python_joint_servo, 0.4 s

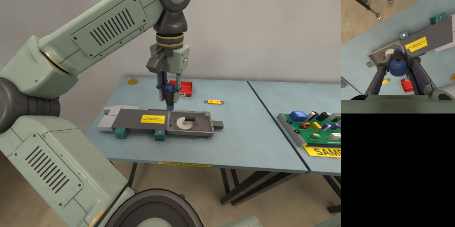R joints -43 112 52 111 53 113 142, 547 -118 215, 0 0 -100, 72 70 0, 31. Torso joints 586. Base. Head -17 45. Camera 234 -24 458, 68 -21 -71, -29 -96 0
arm.servo_j([-0.751, 1.960, 0.916, 1.940, 0.924, 1.967, 2.483])
arm.gripper.move(0.031)
torso.move(0.586)
base.move(0.000, 0.000, 0.000)
head.move(-0.296, 0.786)

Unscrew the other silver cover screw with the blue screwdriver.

arm.servo_j([-0.845, 2.080, 0.981, 1.944, 0.857, 1.854, 1.745])
arm.gripper.move(0.000)
